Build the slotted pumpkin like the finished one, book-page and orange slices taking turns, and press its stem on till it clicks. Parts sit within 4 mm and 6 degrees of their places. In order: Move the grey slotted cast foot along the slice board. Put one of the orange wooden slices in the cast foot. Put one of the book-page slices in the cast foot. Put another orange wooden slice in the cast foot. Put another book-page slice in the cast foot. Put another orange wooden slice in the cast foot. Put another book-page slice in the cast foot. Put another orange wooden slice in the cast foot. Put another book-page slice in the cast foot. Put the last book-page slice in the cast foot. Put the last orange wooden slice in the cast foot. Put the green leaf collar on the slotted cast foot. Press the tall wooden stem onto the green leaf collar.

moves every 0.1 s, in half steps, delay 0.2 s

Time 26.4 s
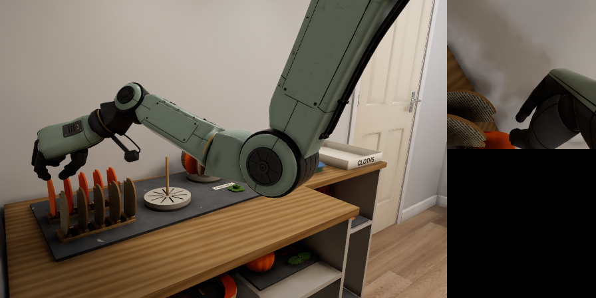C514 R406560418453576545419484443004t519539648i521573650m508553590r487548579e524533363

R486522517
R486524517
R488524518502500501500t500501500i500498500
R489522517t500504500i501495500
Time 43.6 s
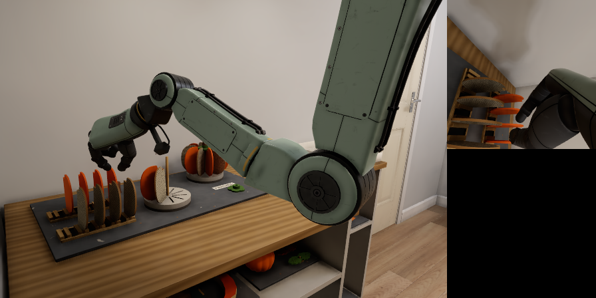C514 R432557426476579556404489475004t520540649i521573650m508552590r487548580e538537354

R427514494501458508500
R438522503501468508500
R451528512502478507500
R469526516502488504500
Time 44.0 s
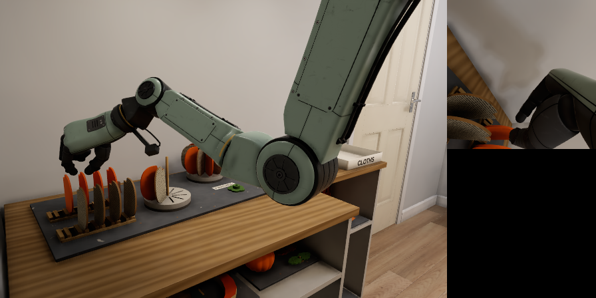C514 R415560424457577546417485447004t520540649i521573650m508552590r487548580e528534363

R483522514
R492512509
R497504503
hold
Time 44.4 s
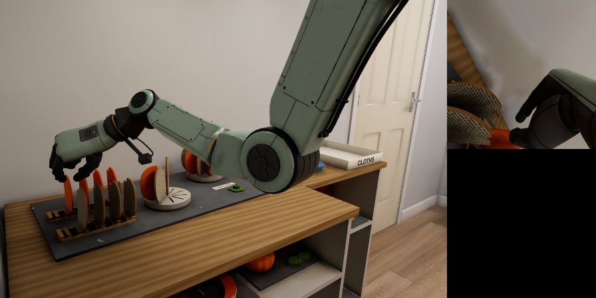C514 R410564426453576544420484442004t520540649i521573650m508552590r487548580e524533366

hold
R499506504
R497512510
R493514515
R490516515502500501500t500502500i500497500
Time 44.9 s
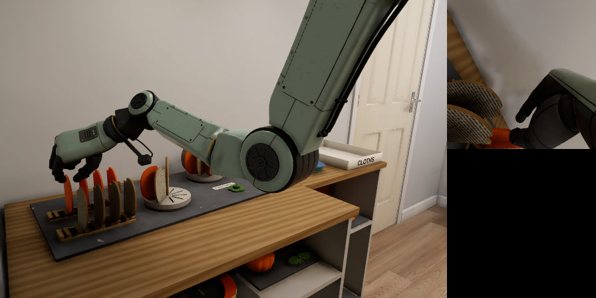C514 R410565427453576544420484443004t520540649i521573650m508552590r487548580e524533366

R491516514t500506500i501494500
R494514511i501494500
R494510508t500505500i501494500
R495508506t500505500i501494500
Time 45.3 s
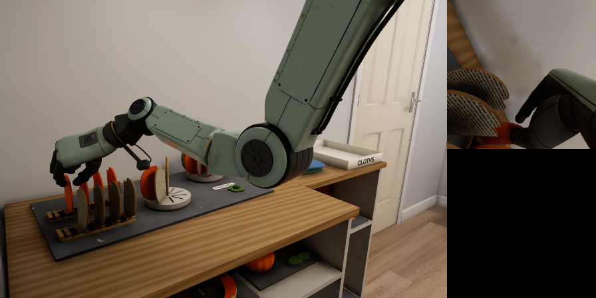C514 R408568430453576545420484442000t520542649i521570651m508552590r487548580e522532368

Rt500503500i500496500
Rt500504498i500495498m500500499r500500499
Rt501505497i501494497m500500496r500500497
Rr500500496
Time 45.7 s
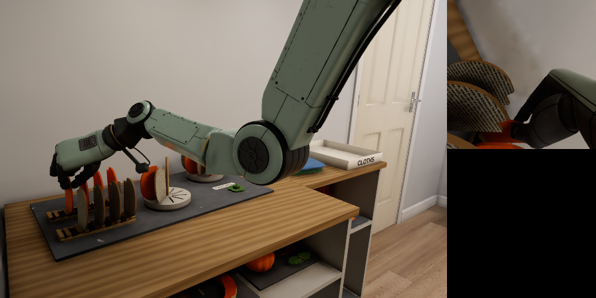C514 R407570431453576545420484442000t519546649i522566651m508552590r487548580e521531369

R500496500t501507498i500498499m500500496
R500476500m500500496r500500496
R501454498
R504440495499502502500m500500496r500501497
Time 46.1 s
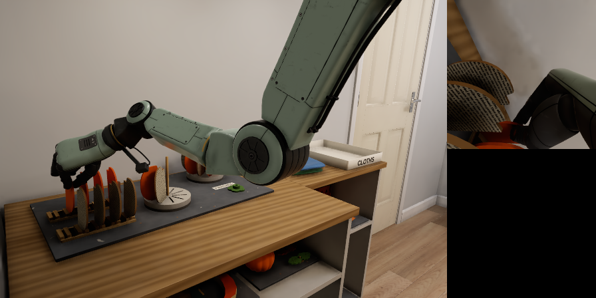C514 R407570431453576545420484443000t519543649i523562650m508552586r487548576e521531369

R510434490497502503500
R520432482496500505500
R529434477496502505500i500500499m500501499r500501499
R537440474493504505500
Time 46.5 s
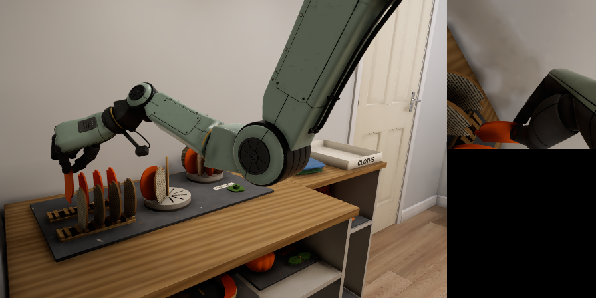C514 R408558430452575545420482443000t519543649i522562650m508552581r487549572e522531369

R546444473493504505500
R553454476
R558462483497504500500
R569470489497506497500
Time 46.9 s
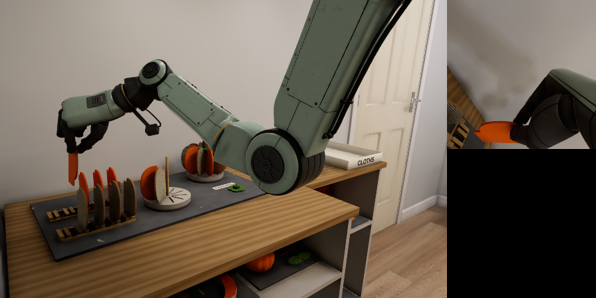C514 R418542423450575543419477446000t519543649i522562650m508553580r487550572e529534364

R582476492498506496500
R598482497501508493500
R608488504500510490500
R610498508502510488500
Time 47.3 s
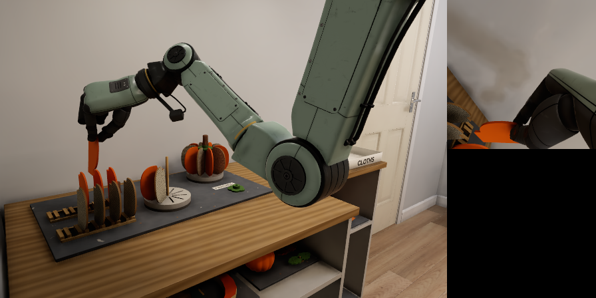C514 R432537421452576544417477449000t519543649i522562650m508553580r487550572e535536360

R606506512502508488500
R593514516500508490500
R577522519502508491500
R559528523504506495500
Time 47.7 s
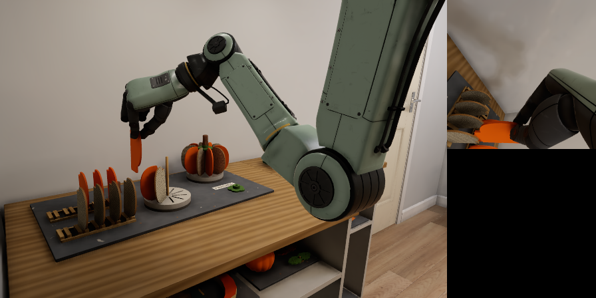C514 R456535423461579548412483455000t519543649i522562650m508553580r487550572e544538353

R545532524504506498500
R534538528504506501500
R526544534505504504500t502508498
R517554540505504504500
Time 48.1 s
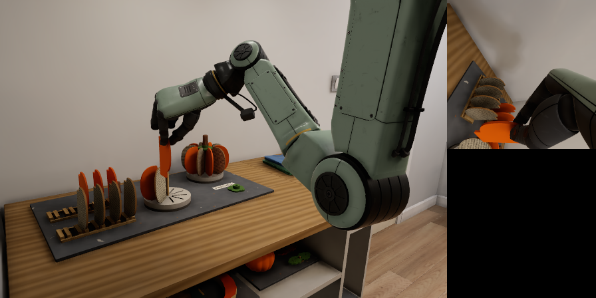C514 R471542428465578551410487459000t519543649i522562650m508553580r487550571e549539346

R507558542506504505500
R498558540503502505500
R492552535502500504500
R491540526
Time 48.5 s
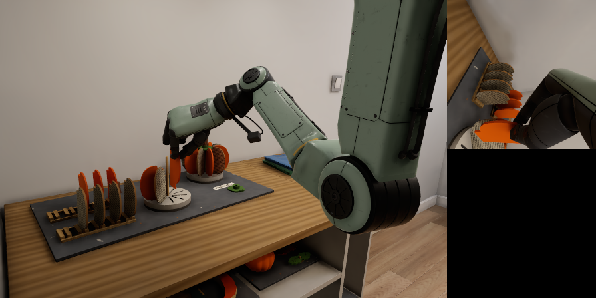C514 R474552436464575555409485461000t520543649i522562650m508553580r487550572e550539345

R492528516
R496512507
hold
hold
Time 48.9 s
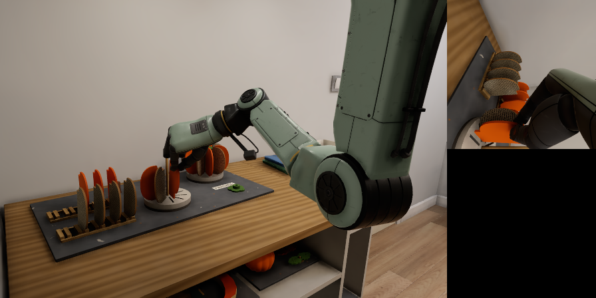C514 R472562442462574555410483461000t520543649i522562650m508553580r487550572e549539348

R500500500
R499502502501502498500
R496504505503502497500
R491504508501502496500
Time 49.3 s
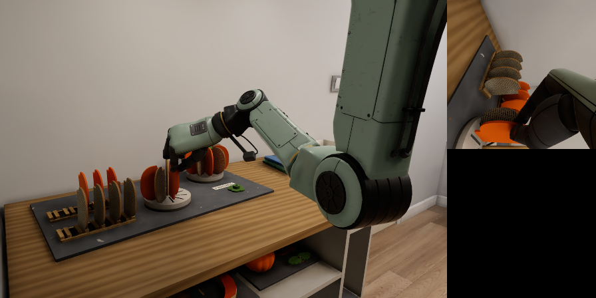C514 R472562442463574555409484461000t520543649i522562650m508553580r487550572e549539348

R491504508501502496500
R494506508501502496500
R496510505
R499510502
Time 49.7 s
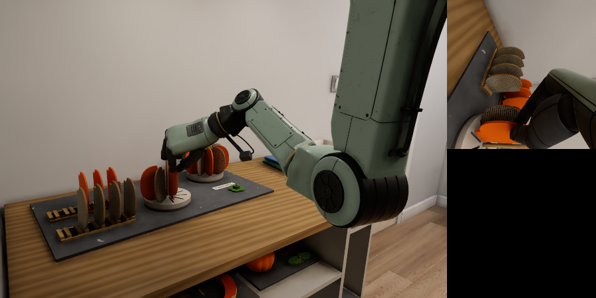C514 R471562444465575557409487462000t520543649i522562650m508553580r487550572e548539349

R500512500
R500516500
R500518500
R500516500
